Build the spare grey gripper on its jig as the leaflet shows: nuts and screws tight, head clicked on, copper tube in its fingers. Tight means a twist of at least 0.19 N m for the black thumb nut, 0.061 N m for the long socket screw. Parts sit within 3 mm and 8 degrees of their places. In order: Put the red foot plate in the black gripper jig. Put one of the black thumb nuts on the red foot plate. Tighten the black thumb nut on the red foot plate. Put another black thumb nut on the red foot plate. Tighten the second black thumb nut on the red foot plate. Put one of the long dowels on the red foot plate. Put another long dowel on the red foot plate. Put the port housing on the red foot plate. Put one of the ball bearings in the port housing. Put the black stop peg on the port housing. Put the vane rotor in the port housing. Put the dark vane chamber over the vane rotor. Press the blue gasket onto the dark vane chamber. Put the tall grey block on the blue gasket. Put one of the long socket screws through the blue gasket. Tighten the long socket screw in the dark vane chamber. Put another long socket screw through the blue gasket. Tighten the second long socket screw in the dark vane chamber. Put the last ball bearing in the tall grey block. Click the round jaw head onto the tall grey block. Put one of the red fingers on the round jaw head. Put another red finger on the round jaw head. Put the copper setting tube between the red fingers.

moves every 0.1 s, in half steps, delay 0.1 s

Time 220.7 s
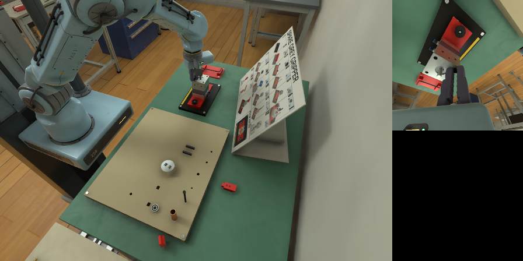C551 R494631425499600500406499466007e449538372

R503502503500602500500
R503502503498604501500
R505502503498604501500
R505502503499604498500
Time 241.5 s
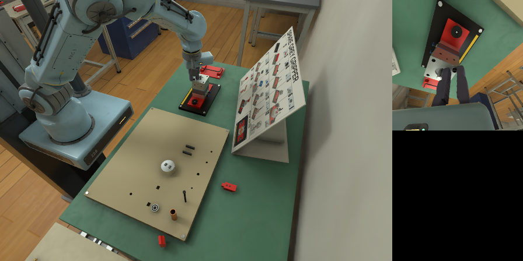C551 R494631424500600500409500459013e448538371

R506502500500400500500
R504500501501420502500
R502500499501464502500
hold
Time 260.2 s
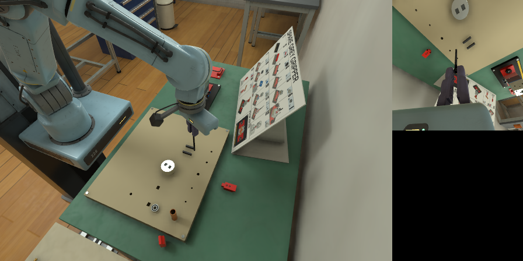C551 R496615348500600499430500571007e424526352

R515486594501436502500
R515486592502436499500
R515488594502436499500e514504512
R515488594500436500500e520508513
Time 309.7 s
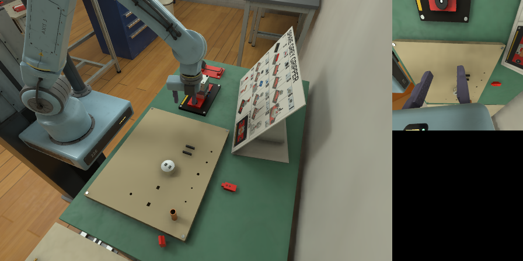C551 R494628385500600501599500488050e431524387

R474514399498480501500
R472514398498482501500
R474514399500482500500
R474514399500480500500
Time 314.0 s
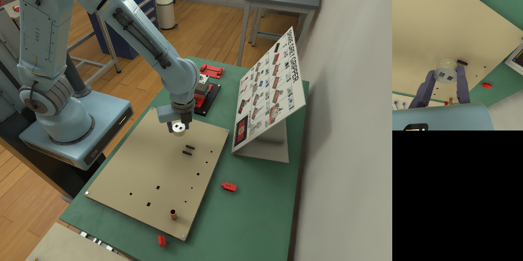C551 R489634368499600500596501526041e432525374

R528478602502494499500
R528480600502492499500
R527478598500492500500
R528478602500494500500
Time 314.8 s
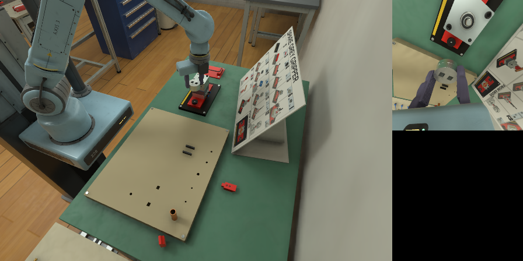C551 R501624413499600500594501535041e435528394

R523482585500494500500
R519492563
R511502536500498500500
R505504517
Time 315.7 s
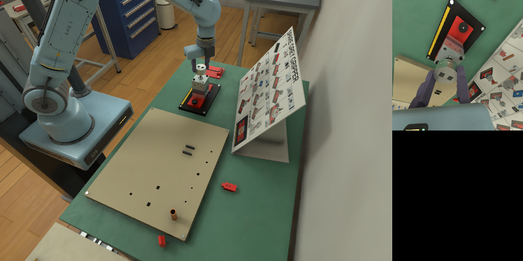C551 R506622430499600500592500539041e440532403

R500518500500498500500
R500520500
R499516498
R498510499
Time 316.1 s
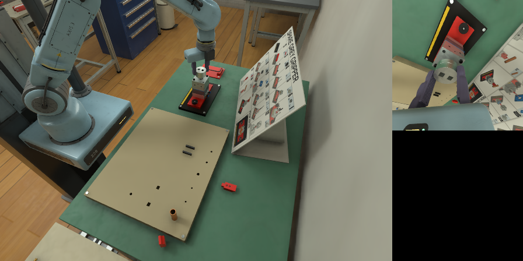C551 R506626430500600500592500540041e441533403

hold
hold
hold
R500510500
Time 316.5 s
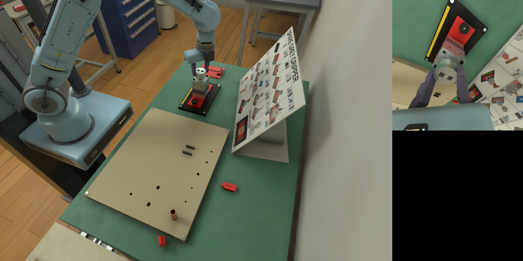C551 R506626430499600500592500540041e441533403

R502518501
R502520501
R500520500
hold
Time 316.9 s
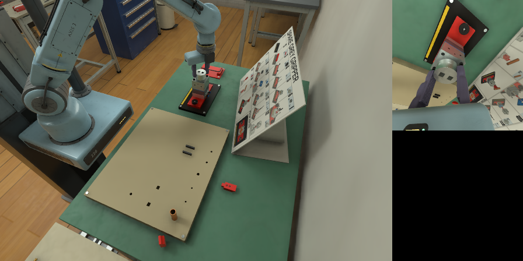C551 R506628430499600500592501540041e442534403

hold
R500512500
hold
R500510500
R500504500
R500496500
R500494500
hold
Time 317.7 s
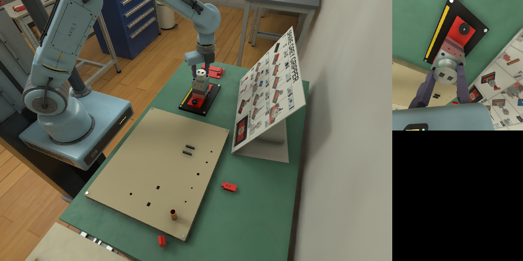C551 R506628430499600500592500540041e442534403

hold
R500502500
R500504500
R500504500
hold
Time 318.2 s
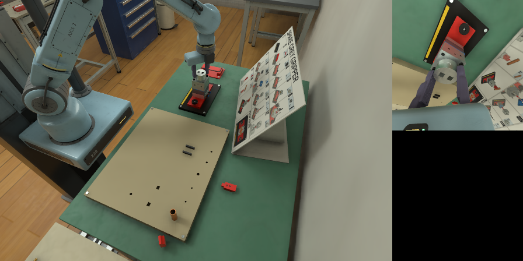C551 R506628430499600500592500540041e442534403

hold
R500504500500500500515
R500504500500500500507
R500502500
hold
R501488502
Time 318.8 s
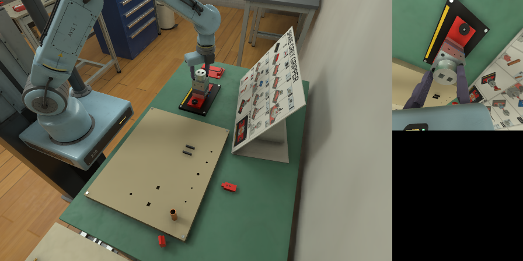C551 R506629430499600500592501540048e442534403

R504468501
R516458485502496501500
R534468454505490503500
R552486428507484504500
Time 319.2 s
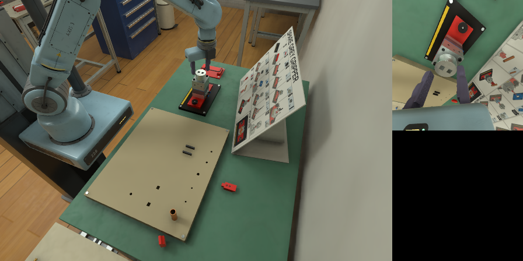C551 R508623429499600501591500541048e441533402

R559500418510480505500
R560508415510478505480
R558510416510478505500
R555510413511478507500
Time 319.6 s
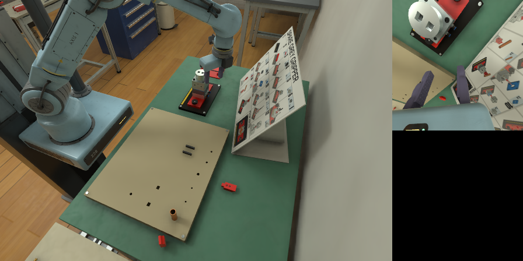C551 R520622412495600507585501553047e449539391

R552510409509478508500
R543510408509478508500
R534510404509478508500
R525512401509478508500
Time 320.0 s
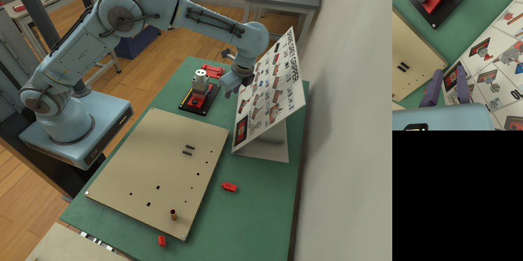C551 R531623393487598513574501567028e460550379

R513510398509478508500
R503510397507476508500
R494510395507476510500
R484510396507478510500
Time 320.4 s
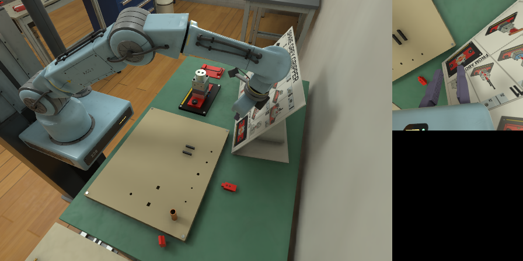C551 R535626370479596516562500579028e466561367

R477508396507478510500
R472508400505478509500
R472512400505480511500
R473520404505480511500
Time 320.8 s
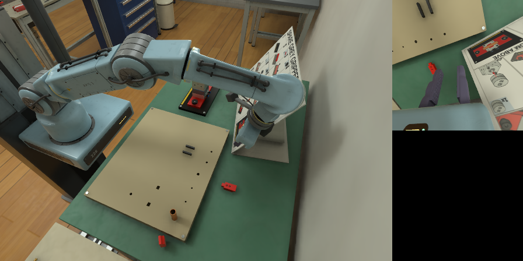C551 R530628347469593517548500588028e467569356

R477540415503480510500
R482558439502484508500
R489572462
R494570481
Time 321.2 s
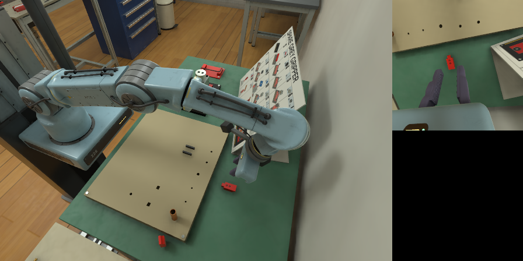C551 R525636329460590515535500594028e469580348

R498550494
R500530500
R500514500
R500504500
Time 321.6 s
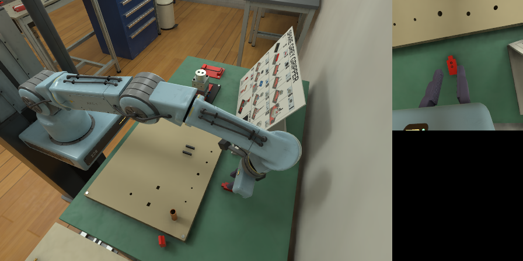C551 R524647327460590515534500594028e470585345

hold
hold
hold
R501512496500502500500
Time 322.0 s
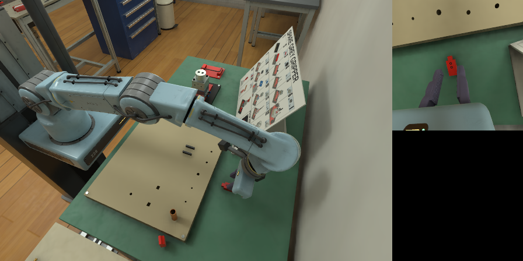C551 R524648327460590515535500594028e470585345

R500524492
R500530492
R499528498
R500524500
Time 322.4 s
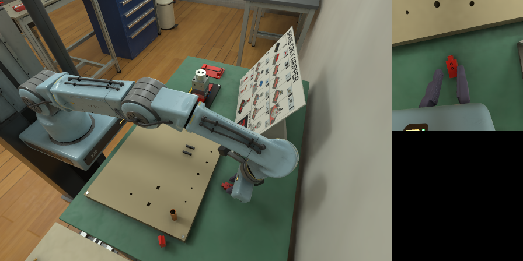C551 R524653325460590515535500594028e470588344

R499518498
R499510498
hold
hold
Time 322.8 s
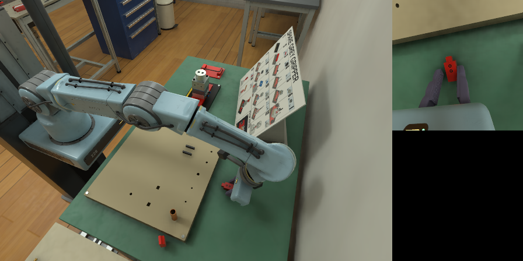C551 R524656325460590516535500594028e470590344

R500500500498500501472
hold
hold
hold
hold
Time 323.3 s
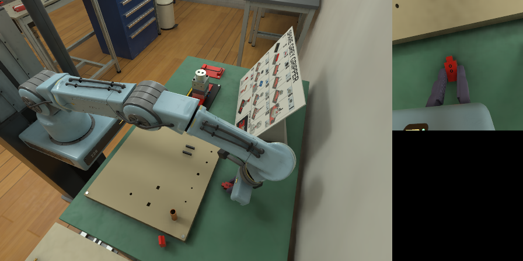C551 R524656325460590515535501594020e470590344

hold
R498474509499500498500
R495448518499502496500
R492450529497502489500e473414502
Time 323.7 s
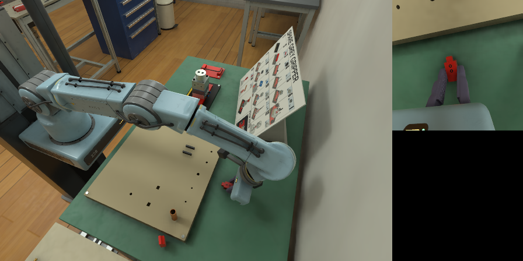C551 R524654326460590515535500594020e470588345

R492472538495500483500e465408502
R492476544492500479500
R490476557491502476500
R485476569490502472500
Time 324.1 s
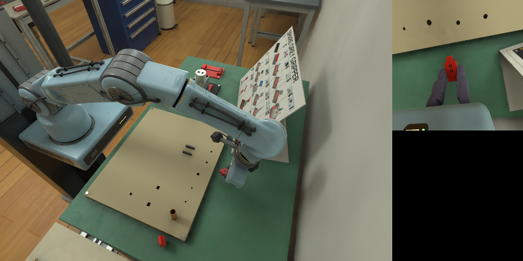C551 R522646334471595511536500593020e463568346

R483476576488500468500
R483474582486500467500
R483472584486502467500
R483470584486502467500
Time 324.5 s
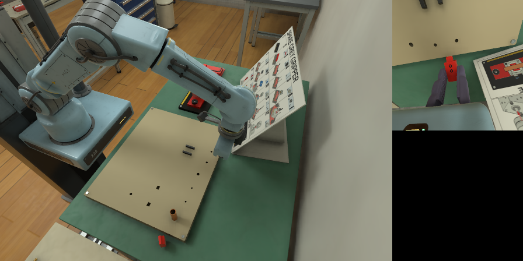C551 R519641351494600502537500593020e453547355

R483470584487500464500
R484470586487500464500
R483470584486502467500
R484470580486502469500e456460584
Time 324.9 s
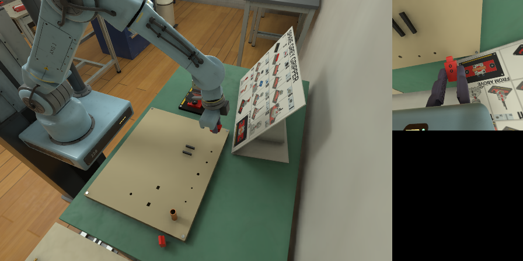C551 R515635369520598492538500593020e442532370

R486472573487500470500e460470575
R488476566490500474500e465478571
R489478560491502478500e469484570
R487480556489502478500e469488570
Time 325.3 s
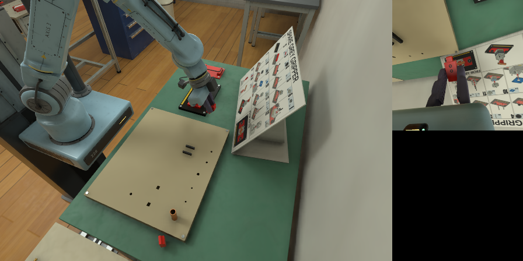C551 R512629386541590483538500593020e433525387

R486480558491502478500e468490566
R487478560491502478500e466494567
R487476560491502476500e466496567
R484472574487502470500e463498565
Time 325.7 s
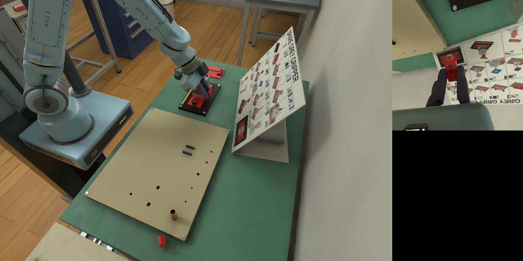C551 R509624398555580477539500592020e426523402

R483468582486502467500
R483468584485502465500
R481470585486502467500
R481472583486502467500
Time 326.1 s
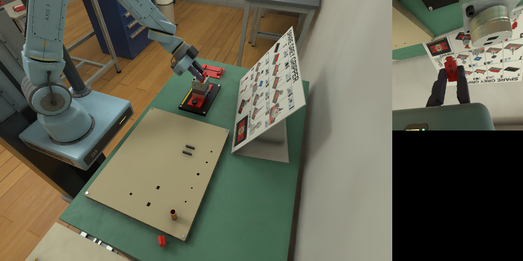C551 R505617415572562469540500592020e418523415

R485480567488502472500
R492500542493500483500
R497514520496500493500
R499514504
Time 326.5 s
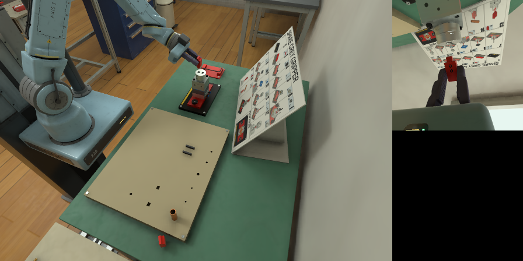C551 R501614430582544464540500592020e415526425

R499506502
hold
R500502500
hold
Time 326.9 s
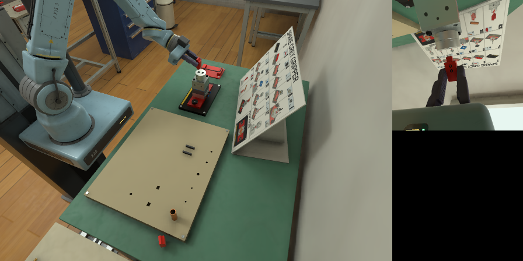C551 R501615430582543463540501592020e416527427

hold
R500508500502500499500
R502518499
R502520499
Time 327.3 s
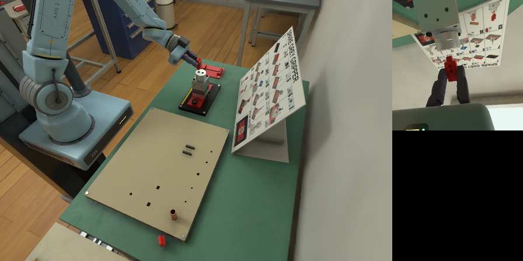C551 R501616431582543464540500592020e416528428

R500516500
R500514500
R500516500500500500500
R502508499
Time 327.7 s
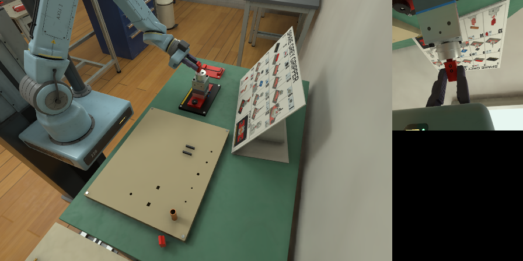C551 R501620431583543464540500592020e418530430

R500502500
hold
hold
R502502499500500500514
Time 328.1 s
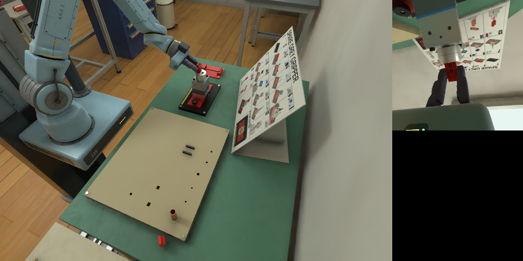C551 R501621431583543464540500592020e419530430

R502502499500500500507
hold
hold
hold
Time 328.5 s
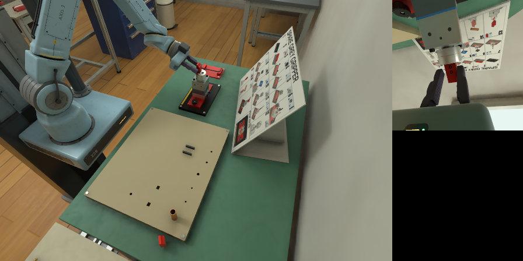C551 R501621431583543464540500592027e419531431

R499498502
R498492507
R499468504
R499444496502502501500e469470472
R493440469504512505500
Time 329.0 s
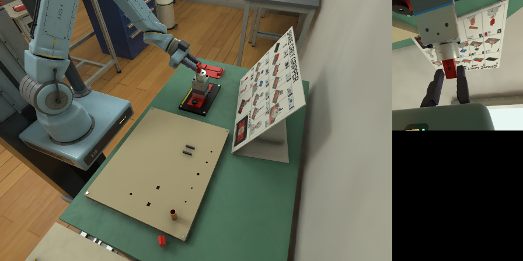C551 R501618432583543464540500592027e417529429

R489450441505526511500
R486478412509540516500
R482506397513546517500
R478518390515550516500
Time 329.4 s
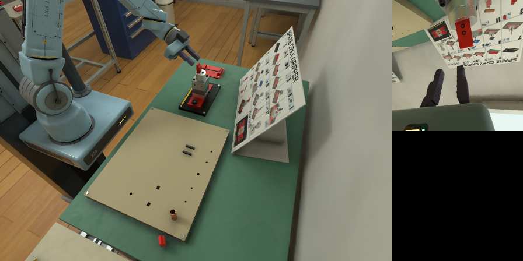C551 R499608419572550452556499583027e412522420

R478520392515550516500
R479518394517550514500
R478518392519550513500
R477518394520550511500
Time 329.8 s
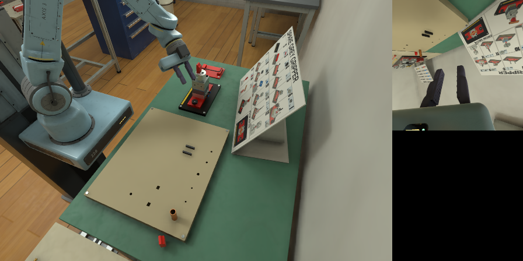C551 R494612395543564436583499555027e417521412

R477518394521550508500
R478518398521548506500
R479518396523550506500
R480518399522550504500
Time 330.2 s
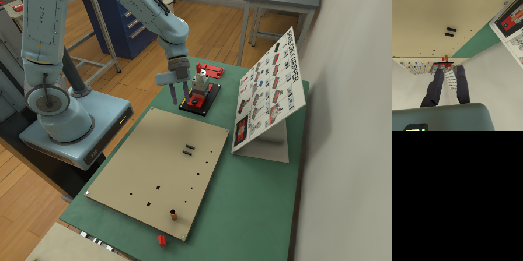C551 R489616372514576437598499520027e422521402

R479516396523550499500
R480516397522550498500
R481516401522548496500
R484516403521548494500
